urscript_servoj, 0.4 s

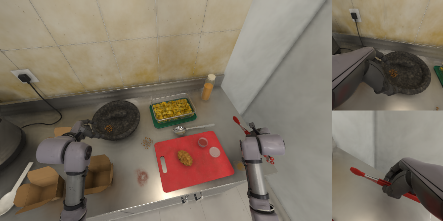R joints 16 17 100 -8 -81 73, 573 -430 88, 38 17 -91, 41 -91 0, 7, tips 15 36 123, 21 58 124, 5 57 124, -12 43 56, -28 40 51. L joints 14 14 119 6 -85 61, 560 322 163, 40 -41 -82, -71 -70 0, 46, tips 15 -5 124, 24 -87 126, 5 -44 74, -11 -40 66, -27 -38 59. Torso joints 460. Base. Head 0 52. Camera 235 0 717, 62 0 -78, 0 -100 0
servoj([0.2853, 0.2993, 1.7425, -0.1449, -1.4071, 1.2781]) # right
rq_move(237) # right
set_thumb([0.015, 0.036, 0.123]) # right
set_index([0.021, 0.058, 0.124]) # right
set_middle([0.005, 0.057, 0.124]) # right
set_ring([-0.012, 0.043, 0.056]) # right
set_little([-0.028, 0.040, 0.051]) # right
servoj([0.2523, 0.2400, 2.0821, 0.1044, -1.4805, 1.0731]) # left
rq_move(134) # left
set_thumb([0.015, -0.005, 0.124]) # left
set_index([0.024, -0.087, 0.126]) # left
set_middle([0.005, -0.044, 0.074]) # left
set_ring([-0.011, -0.040, 0.066]) # left
set_little([-0.027, -0.038, 0.059]) # left
set_torso([0.460])
set_base([0.000, 0.000, 0.0000])
set_head([0.0003, 0.8995])

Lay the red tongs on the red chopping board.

servoj([0.2468, 0.3028, 1.8230, -0.0943, -1.4188, 1.2135]) # right
rq_move(255) # right
set_thumb([0.016, 0.048, 0.120]) # right
set_index([0.021, 0.051, 0.122]) # right
set_middle([0.005, 0.051, 0.122]) # right
set_little([-0.027, 0.040, 0.051]) # right
set_index([0.024, -0.088, 0.126]) # left
